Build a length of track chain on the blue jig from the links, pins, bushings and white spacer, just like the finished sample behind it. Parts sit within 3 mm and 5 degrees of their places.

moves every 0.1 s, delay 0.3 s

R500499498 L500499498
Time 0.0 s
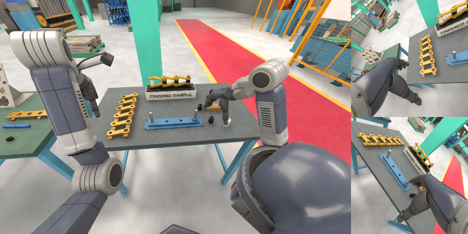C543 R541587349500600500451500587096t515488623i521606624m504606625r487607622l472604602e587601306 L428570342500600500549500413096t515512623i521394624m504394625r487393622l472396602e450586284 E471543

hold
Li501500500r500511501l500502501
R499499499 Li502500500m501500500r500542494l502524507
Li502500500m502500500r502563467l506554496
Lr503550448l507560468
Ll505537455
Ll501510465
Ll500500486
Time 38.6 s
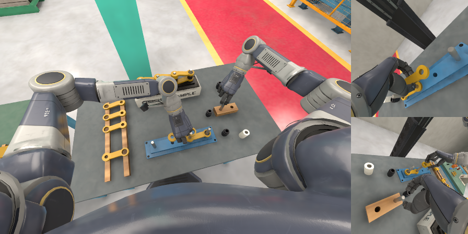C562 R563632345499600500441499419030t515524624i524569625m506569625r490540566l479539560e605571300 L506635299523597506476500597022t515473624i525436625m506436625r490457556l478459551e419569306 E491562

hold
hold
hold
L499499498
R498498498 L498499498
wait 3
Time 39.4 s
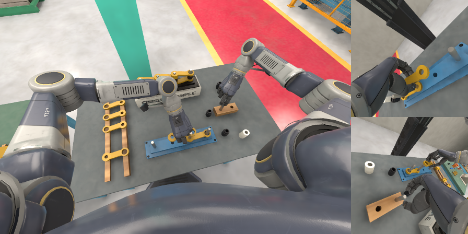C562 R563633345500600500441500419030t515524624i524569625m506569625r490540566l479539560e605572300 L506635299523597506476500597022t515473624i525436625m506436625r490457556l478459551e419569306 E491562

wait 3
R499504498 L499504498
R499510498 L499511498
R500518498 L499519499499500501500
R500523499 L499525499e506512499
R500523499 L499527498500500500500e505512498
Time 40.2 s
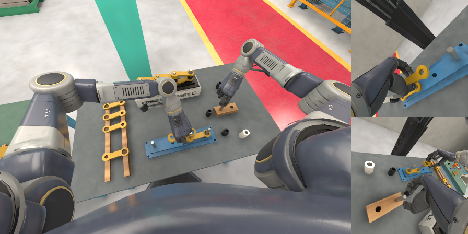C562 R563635345500600500441500419030t515524624i524569625m506569625r490540566l479539560e605573300 L506637299523597506476500597022t515473624i525436625m506436625r490457556l478459551e419570306 E491562

R499520499t500504500i500496500m500496500 L499526499e504513497
R499515499t500505500i500495500 L499520499e504511498
R499509498i500495500m500495500 L499512498e503507499
R499504498t500504500i500495500m500495500 L499505499
Rt500504500i500495500m500495500
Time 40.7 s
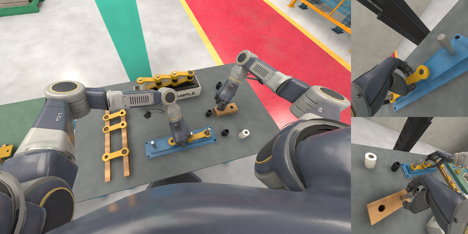C562 R563647344500600500441500419026t515526624i524567625m506567625r490540566l479539560e603578300 L506651299523597505476501597022t515473624i525436625m506436625r490457556l478459551e422577304 E491562

Ri500495500m500495500
Rt500504500i500495500m500495500
Rt500504500i500495500m500495500
Rt500499500i500498500m500495500
Rt500502500m500499500
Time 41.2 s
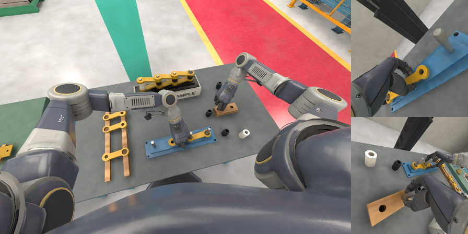C562 R563648344500600500441500419012t515532624i524560625m506560625r490540566l479539560e602579300 L506653299523597505476500597022t515473624i525436625m506436625r490457556l478459551e422579304 E491562

Rt500507498i499497499m500499499r500500499l500500499
Rt501511497i499496498m500498498r500500497l501500497
Ri499495498
Ri499494498m500496498r500500497l501501497
Rr500500497l501501497 L499499498
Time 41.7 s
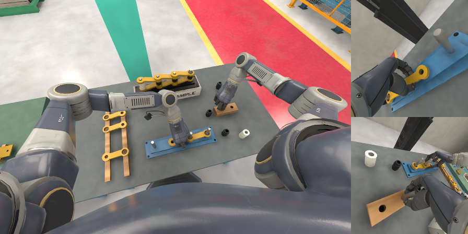C562 R563648344500600500441500419009t515533625i524558626m506557625r490540566l478539559e602579300 L506653299523597505476500597022t515473624i525436625m506436625r490457556l478459551e422579304 E491562

Rt500509497r500500497 L500500498
Rr500500497l500500498 L500501498
Rt501510497m499495498r500500497l500500498 L499502498t503480494i498511497m499509497
Rl500500498 Lt501493498i499504499m500503499
Ri498494498r500501498l500501498 L499501499t500501500i500499500m500499500
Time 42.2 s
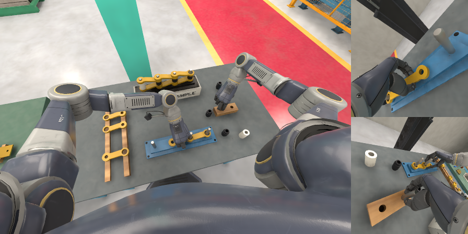C562 R563648344500600500441500419008t515534624i525557625m507557625r490540561l479540554e602579300 L506654299523597505476500597022t515473624i525436625m506436625r490457556l478459551e422579304 E491562

Lt500502500i500498500m500498500
R499498499t502511497r499501499 Lt500502500i500496500m500496500
R499492499r499501499l500501499 Lt500503500i500495500m500496500
R499483499i499493498 L499500499t500508500i500488500m500491500r500502504l500500503
R499470498r500501499e506485500 L499494499t500506500i500487500m500493500r500501503l500501503
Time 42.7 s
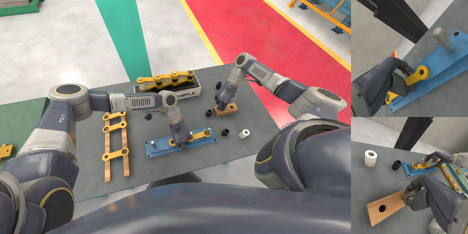C562 R563649344500600500441500419007t515534624i524557625m506556625r490541557l479541552e602579300 L506654299523597505476501597026t515476624i524435625m506434625r490457556l478459551e423579304 E491562

R496459496i498492497r500501499e507481501 L499486498i500488500r500502506l501502506
R488461490t501511497e506485500 L499473498i500498500r500501504l500501504
R477470483r500501499e505492497 L498462498i500503500r500500504l500500503
R464483475e502500497 L495456498r500500502l500500502
R454495468e499506499 L490458497t500499500r500500502
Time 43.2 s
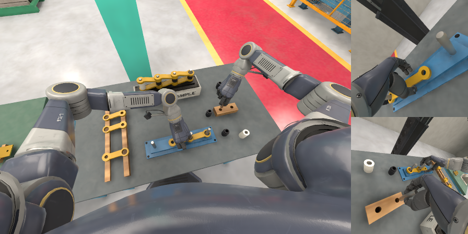C562 R562635344500600500441500419007t515534624i524557626m506556625r490542556l478542551e605574299 L506650299523597505476500597044t515482624i524420625m506425625r490459561l479460556e422578304 E491562

R449501463e496510501 L479470495r500500502
R447503462e492513504 L466484492r500500502l501500501
R447503463e488513508 L453497489500500501500r500501501
R446503462e484512512 L445506487r500501501e457497472
R447503462e481511515 L442509487499500501500e457498467
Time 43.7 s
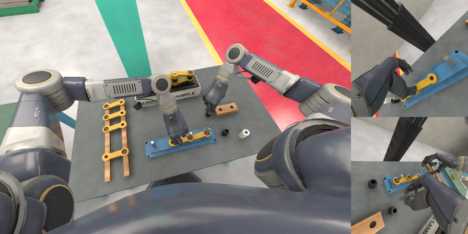C562 R540629328500600500441500419007t515534624i524557625m506556625r490543556l478542551e606574298 L499630298523597506476500597042t515482624i524424625m506425625r490459565l478460558e414567304 E491562

R448503463e476511518 L442509487e459497463
R449503464e472510520 L442509487500500502500e463495461
R451503465e469509520 L443510487e467493459
R460506471e471509516 L443510487e471492458
R471510479 L443509486499501502500e476490459
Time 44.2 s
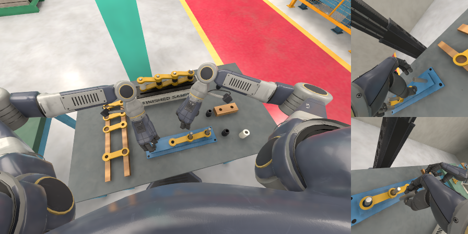C562 R512632308501600500441500419007t515534624i524557625m506556625r490543556l478542551e597580305 L469634291522598505476500597042t515482624i524424625m506425625r490460566l479460559e391565288 E491562

R484513488 L444509487e481492460
R494513495 L448509488e485493462
R500508499 L458511491e490495471
L470514493500500502500e495499483
L484515496e499503495
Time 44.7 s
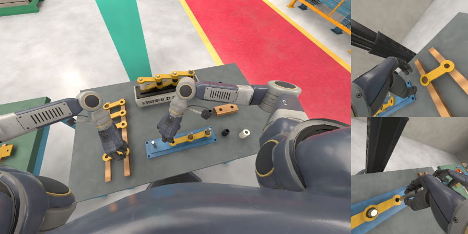C562 R496637297501600500441500419007t515534624i524557625m506556625r490543556l478542551e584585313 L438639285520598505477500597042t515482624i524424625m506425625r490460566l479460559e376560264 E491562

L495513499
R501499499 L500507500
L501502499
hold
hold
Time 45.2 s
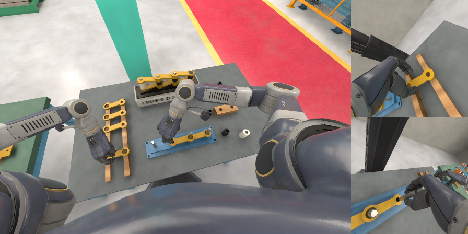C562 R495638297500600500441500419007t515534624i524557625m506556625r490543556l478542551e584586312 L427646282519598504476500597042t515482624i524424625m506425625r490460566l479460559e373560255 E491562

hold
hold
R502500500 L502499500
hold
hold
hold
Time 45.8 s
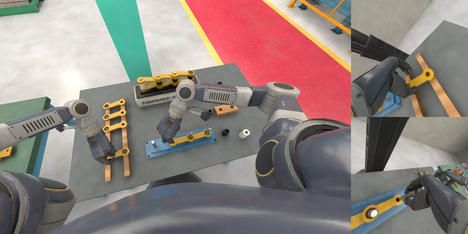C562 R495638297500600500441500419007t515534624i524557625m506556625r490543556l478542551e584586312 L427647282518598505477500597042t515482624i524424625m506425625r490460566l479460559e373561255 E491562

R501499499
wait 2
Le500507497
Le501522490
Le502531485
Le504533485
Le506533485
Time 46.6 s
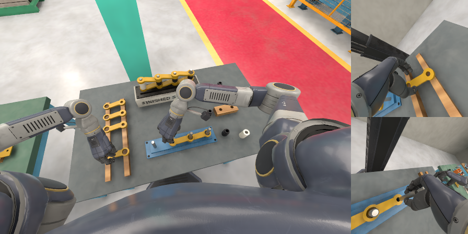C562 R496638297500600500441500419007t515534624i524557625m506556625r490543556l478542551e584586312 L427646282518598504477500597042t515482624i524424625m506425625r490460566l479460559e373562254 E491562

Le508532486
Le507523492
hold
hold
hold
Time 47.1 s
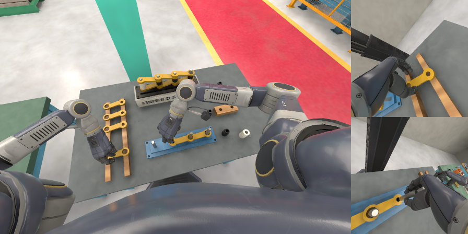C562 R496638297500600500441500419007t515534624i524557625m506556625r490543556l478542551e584586312 L427646283519598505477500597042t515482624i524424625m506425625r490460566l479460559e376579246 E491562

hold
hold
L501505499
R502499499499500499500 L501511500
L501517500
R501500500 L501520499t500496500i500504500m500505500
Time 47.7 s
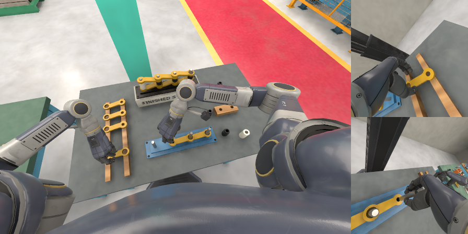C562 R496638297500600500441500419007t515534624i524557625m506556625r490543556l478542551e584586312 L427646283518598504477500597042t515482624i524424625m506425625r490460566l479460559e376581245 E491562

R501504500 L501517499t500488500i500512500m500512500
R501507499 L501511499m500512500
R501508499 Lt500494500m500506500
R501508499t502512496m500497499 Lt501500500i499500500m500502499
R501507499 Lt502484495i498507498m499508496r500500498l500500499
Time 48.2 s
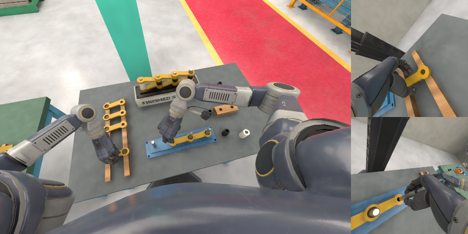C562 R496639297501600499441500419007t515534624i524557625m506556625r490543556l478542551e584586312 L427655283518598504477500597033t515477624i524429625m506430626r490460566l479460559e378585245 E491562

R500505499 Lt504469488i498515495m499515493r500500497l500500497
R500503499 Lt505461481i498520492m499521490r500500497
L501500499r500500497l501500498
R501499499 Lt504462482i497521493m499521490r500500497l501499498
Lr500500497l501499498
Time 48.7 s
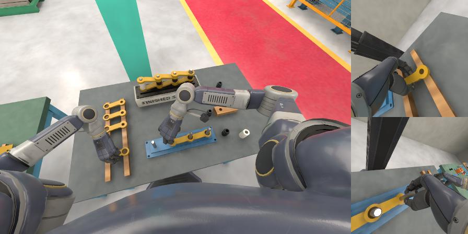C562 R496643297501600499441500419007t515535624i524558626m506556625r490543556l478542551e584589311 L427656283518598505477500597022t515471624i523434625m506434625r490460564l479460558e378586245 E491562

Lt504463483i496519493m499520491r500500497l500500498
Lt504466485i497518494m499518492r500499497l500500498
Lt503469487i498516495m499517493l500500498
Lt503470488i498515495m499516493r500499498l500499498
Lt502472489i498514495m499515494
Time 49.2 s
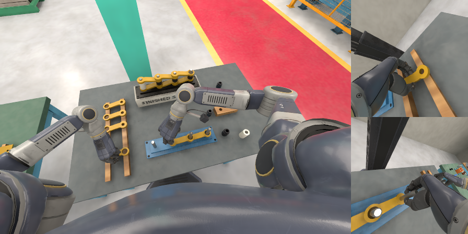C562 R496644297501600499441500419007t515535624i524558626m506556625r490543556l478542551e584589311 L427656283518598504476500597021t515471624i524435625m507435625r490460560l479460554e378586245 E491562

R501502499 Lt502474490m499514494r499499498
R501504499 Li498513496l500499499
R500506499 Lr500499499
R500506499 Lt502471489i498515496m499515494r500498499
R501506499 Lt503469488i498516495m499516493
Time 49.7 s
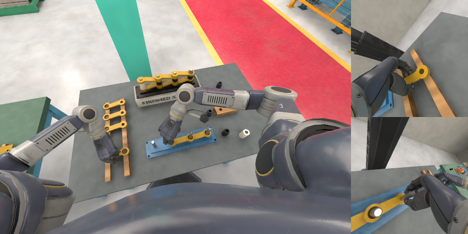C562 R496644297501600499441500419007t515535624i524558626m506556625r490543556l478542551e584589311 L427656283518598504476500597022t515471624i524435625m507435625r490458557l478459551e378586245 E491562

R501507499t501508498i499493498
Rt500503499i500498499m500499499
Rt500499500i500501500m500501500 Lt502470489i498515495
Rt500498500i499503500m500502500
Rt500497500i499503500m500504500
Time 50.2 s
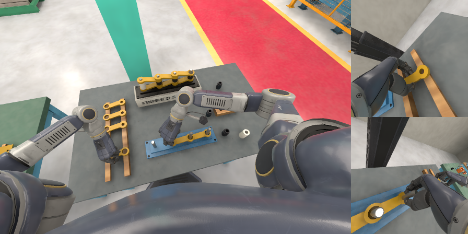C562 R496648297501600499441500419007t515534624i524557626m506556625r490543556l478542551e583591310 L427656283518598504476500597021t515471624i524435625m507435625r490457556l478458551e378586245 E491562

Rt500496500i500504500m500505500 Lt502472489i497514495m498515494
R500499500i500504500m500505500r500499502l500499501 L500499499
R501493500t500490500i500511500m500512500r500497503l500498505 L500493499t502473490
R501484499t500485500i500516500m500516500r500498506l500499504e500491505 L501484499t502471489
R501470499t500488500i500513500r500499504l501498504e500485508 L503469500t503470488i499515495e494486503
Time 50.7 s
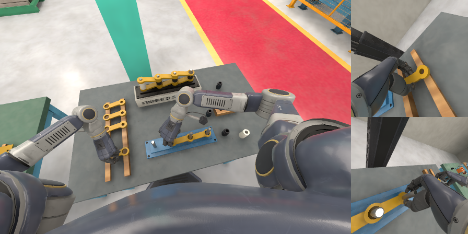C562 R496648297501600499441500419017t515530624i524562626m506561625r490543556l478542551e583591310 L427656283518598504476500597022t515472624i524435625m506435625r490457556l478458551e378586245 E491562

R502459499l501499504e501482509 L507457501e490472510
R510459500m501502500r500500502l501499504e508482505 L521459503e494475519
R520466501r500500502e516484497 L536467506e502490528
R536481503r500500502e530490484 L550476509e511503540
R550496505r500500502e540496471 L560484511t502471489e518508549
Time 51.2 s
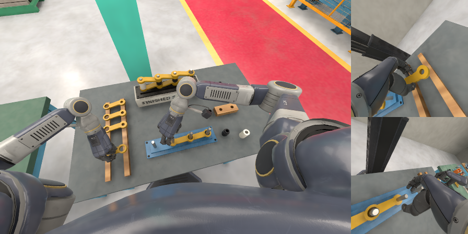C562 R497633297501600499441500419047t515516624i524578626m506578625r490540562l479539557e585585313 L429642283518598505476500597021t515471624i524435625m506435625r490457556l478458551e376579247 E491562

R560506506r500500502e544498461 L564488511e525509553
R563509507r500500502e542496455 L564488511e531507553
R563510506e536494453 L561488511e535505551
R563510507e530493454 L557490511e538502547
R563511507e524492457 L547495509t503472490i497514496e533503535
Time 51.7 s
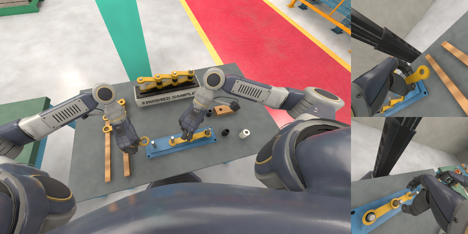C562 R520628300500600499441500419048t515515624i524579626m507578625r490540565l479539559e602580301 L458632289518598504477500597021t514472624i524435625m506435626r490457556l478458551e383579269 E491562

R563511507e519490461 L534501507e527509521
R563510507e515489466 L518508504
R562510507501499499500e511490471 L506512501
R561510507e508491476 L500508499t502473490i499513495m500514494
R559510506e505493483
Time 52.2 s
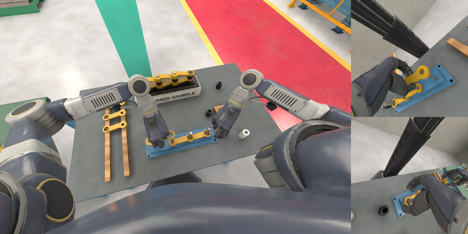C562 R555634304500600499441499419048t515515624i524579626m507578625r490540566l479539559e617576275 L484630294518598504477500597022t514472624i523435626m506435625r490457556l478458551e401582291 E491562

R550512505500500500500e502497491 Lt502474491m500513495
R537514504e501498497 Lt503473490m499514494
R520515502e499503501 Lt503472489i498513496
R507514501e498506503
R501509500
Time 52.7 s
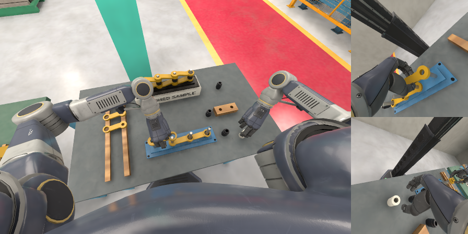C562 R585640308499600500441499419048t515515624i524579626m507578625r490540566l479539559e621573263 L484633294518598505476500597022t514472624i524435625m507435626r490457556l478458551e402584291 E491562

hold
hold
hold
Lt503471489i498514495m499515493
L499499499
R497498499 L498499499
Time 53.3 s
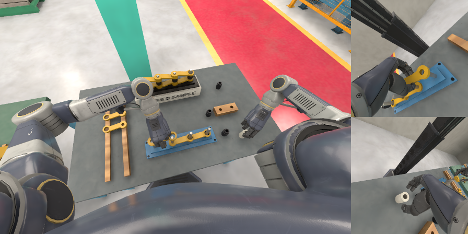C562 R589645309500600500441500419048t515515624i524579626m507578625r490540566l479539559e621574263 L484633294518598505477500597022t514471624i524435625m506435626r490457556l478458551e402584291 E491562

hold
L498499498
hold
hold
hold
hold
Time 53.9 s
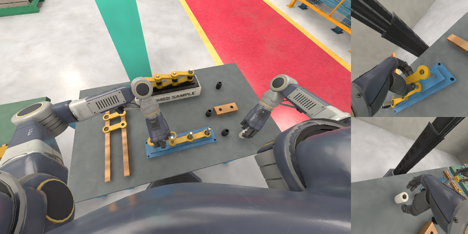C562 R589645309500600500441500419048t515515624i524579626m507578625r490540566l479539559e621574263 L484633294518598505477500597021t514472624i524435625m506435625r490457556l478458551e402584291 E491562

hold
R499505498 L500499499499499501500
R499511497 L500500500499498502500
R499517497 L500504500
R500520498t500505500i500495500m500496500 L500507499
R499516498i500494500m500495500 L499510498
R499510499t500505500i500494500m500495500 L499514499
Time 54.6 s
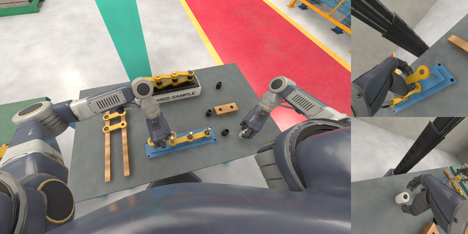C562 R589648308500600500441500419048t515515624i524579626m507578625r490540566l479539559e621575263 L484633294517599504475501597021t514472624i524435625m506435625r490457556l478458551e403584291 E491562

Rt500505500i500494500m500495500 L499519499
R499501499t500504500i500494500m500495500 L499524498
Rt500504500i500494500m500495500 L499526499t504470488i497515495
Rt500505500i500494500m500495500 L499525499e503508497
Rt500505500i500493500m500495500 L500520498e503506498
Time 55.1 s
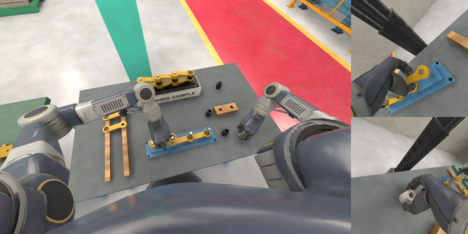C562 R589655308500600500441500419036t515521625i524571626m507572625r490540566l479539559e619579263 L484641294516599504475501597021t514472624i524435625m506435625r490457556l478458551e403587290 E491562

Rt500500499i500498500m500495500 L499513498m499516494e502504498
Rt501505499i499497499m500499499 L500506499t504469488
Rt501510498i499496498m499498499r500500498l500501499
Rt501515497i499494498m499497498r500500497l501500497 Lm500516493
Rm500496498r500500497l501500497 Lt503470488m500515493
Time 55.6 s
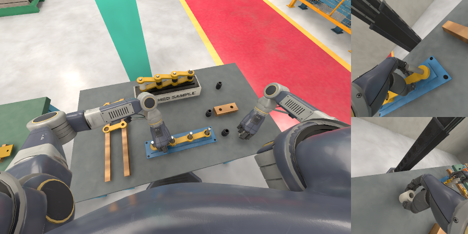C562 R589655308500600500441500419026t515523625i524564626m507565626r490540566l479539559e619579263 L484653294516599504475500597021t515472624i523435625m506435625r490457556l478458551e405592288 E491562

Ri499492498m500495498r500500497l501500497
Rr500500497 Lt503471489i499514495
Rt502512497r500500497l500500498
hold
Rr500501497l500500498
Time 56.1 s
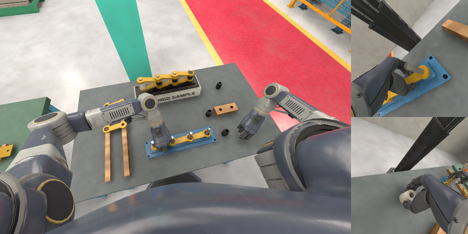C562 R589656308500600500441500419024t514526624i524565626m506566625r490540562l479539556e619580263 L484654294516599504475500597021t515472624i523435625m507435626r490457556l478458551e405592288 E491562

L499499498t503472490i498513496m499514494
L499499498500501500500
Rr499501498l500501499
Lt503473490
L499500499
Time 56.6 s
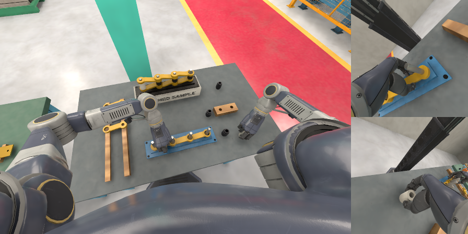C562 R589656308500600500441500419024t515526624i524565626m506566625r491541558l479539553e619580263 L484654294516599504475500597022t515472624i525435625m507435626r490457556l478458551e405592288 E491562

Rr500501499l500501499 L499502499t502479493i498509497m499511496
L499502499t500493498i499503499m500504499
R500498499 Lt500501500i500499500m500499500
R500493499 Lt500502500i500498500m500498500
R499485499e504489500 Lt500503500i500497500m500497500
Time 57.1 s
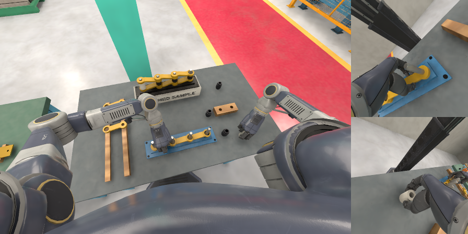C562 R588656308500600500441500419024t515526624i524565626m506566625r490542556l478540552e619580263 L484654294517599504476501597022t515472624i524435625m507435626r490457556l478458551e405593288 E491562

R499471499 Lt500504500i500496500m500496500
R498460499 L499499499t500508500i500491500m500491499r500502504l500502504
R491456498e507469502 L499493499i500491500m499493499l500501503
R482458496500499500500e506466506 L499485498t501504500i500496500r500502507l501502506
R466469494500497500500 L499472499r500500504l500500503
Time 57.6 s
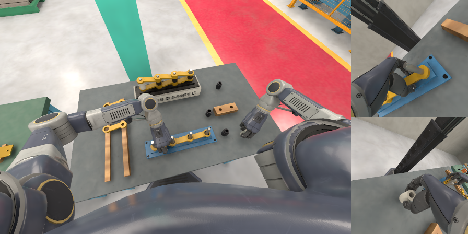C562 R589648308500600500441500419024t515526624i524565626m506566625r490542556l478541551e621575263 L484654294516599504476501597029t514476624i524432625m507431626r490457556l478458551e405593288 E491562

R452482492500496500500 L499461500i499501500r500500504l500500503e495484507
R444490491500495500500 L496456501500497500500l500500502e492481506
R440493491500495500500 L493457504499492499500r500500502e487484499
R438494490500495500500 L485470511497483499500e479493486
R438494490500495501500 L476485517495474498500r500501501l501500501e473501473
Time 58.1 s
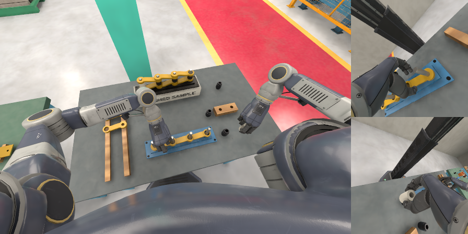C562 R575630306500600500444500417024t515526624i524565626m506566625r490542556l478541551e622565266 L484643294516599504476500597043t515482624i524425625m506424625r490459563l478460557e404588290 E491562

R438495490500495501500 L469497522494465497500r500501501e470508461
R438495490500495500500e470516548 L465503527493459497500l500501501e471511454
R438494490500495501500e463516549 L462506528492457497500l500501501e477512452
R439494491500495501500e457510549 L463507528492457497500e483511454
R439495491500495501500e451506548 L463507528493456498500e489510458
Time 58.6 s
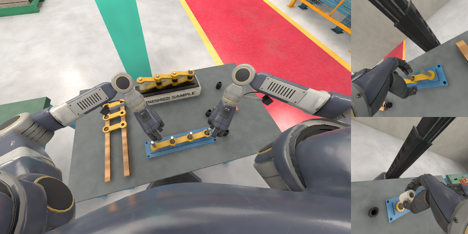C562 R542627301501600500453500412024t515526624i524565626m506566625r490542556l478541551e615569287 L475630302518598504440507580043t515482624i523425625m506424625r490460565l479460559e391585279 E491562

R439495491500495501500e445504544 L463506529492457498500e492509462
R439494490500495501500e441502538 L464505529492457497500e495508467
R440494490500495501500e438500531 L464506528492457497500e497506470
R442495491501495501500e438498524 L464506528492457498500e498504475
R445496492501495501500e440497517 L464506528492457498500e499502480
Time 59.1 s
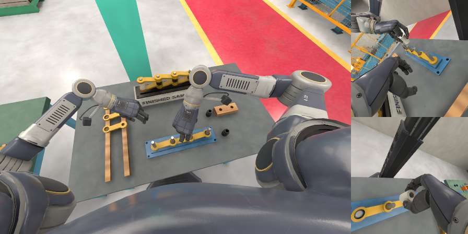C562 R508624297501600500462500407024t515526624i524565626m506566625r490542556l478541551e590574314 L455633318519598504402519508043t515482624i523425625m506424625r490460566l479461560e383591255 E491562

R456500494501496501500e452499509 L464506528492457497500e498499486
R469506496500497501500e466501504 L465506528492457497500
R484510499e483505500 L465505529491457498500
R495512500 L466505529491457498500
R501508500 L468505528491459498500
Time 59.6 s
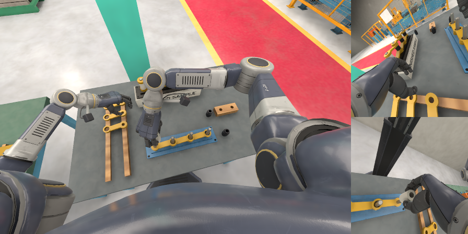C562 R479623292501600500471500404024t515526624i524565626m506566625r490542556l478541551e558573326 L435637334522597504430519431043t515482624i523425625m506424625r490460566l479461560e382593242 E491562

L470505526492461498500
L475508521493468498500
L483511515495477499500
L491513508497488500500
L498513503499496501500
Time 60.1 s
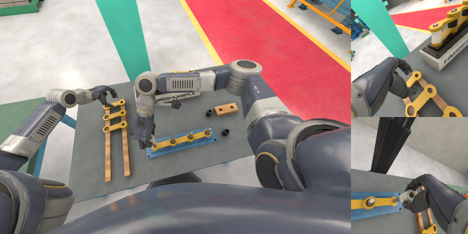C562 R474627291500600500472500404024t515526624i524565626m506566625r490542556l478541551e553576325 L415640350524597505501505400043t515482624i523425625m506424625r490460566l479461560e380590246 E491562

L501508500500499501500
hold
hold
hold
hold
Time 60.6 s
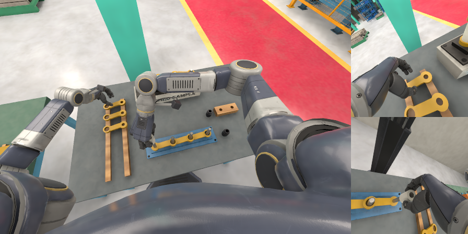C562 R474627291500600500472500404024t515526624i524565626m506566625r490542556l478541551e554576325 L410647355524597505524500403043t515482624i523425625m506424625r490460566l479461560e383593250 E491562

hold
R502500499 L503498500
R503500499
hold
hold
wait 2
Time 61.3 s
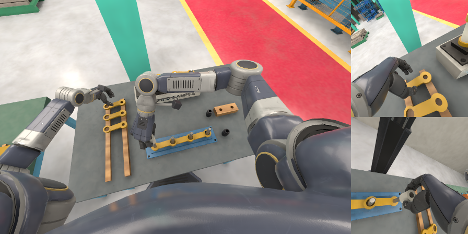C562 R474627292500600500472500404024t515526624i524565626m506566625r490542556l478541551e554576325 L410647355524597505523500403043t515482624i523425625m506424625r490460566l479461560e383593250 E491562

Ri498491498r500501500l500501500
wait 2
R501503499
R502507499499500500500
R502509499
R502510499
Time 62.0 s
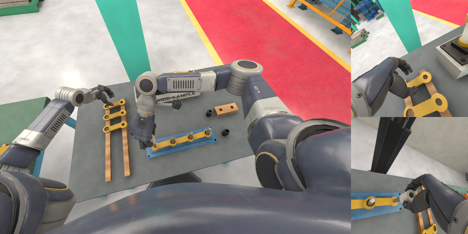C562 R474627292500600500472500404024t515525624i524564626m506565625r490543556l478542551e554576325 L410647355524597505523500403043t515482624i523425625m506424625r490460566l479461560e383593250 E491562

R501512499
R501514499
R501520499e499506498
R501524500
R501524500 L501499499
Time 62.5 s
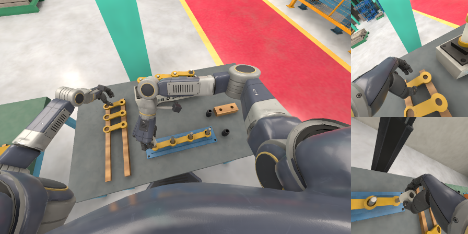C562 R475633291500600499472499404024t515525624i524564626m506565625r490543556l478542551e554579324 L410647355524597505523500403043t515482624i523425625m506424625r490460566l479461560e383593250 E491562

R501521499
R501515499
R501509500t501509498i499493498m500497499
R501504500t500503500i500498500m500499500
Rt500499500i500501500m500501500
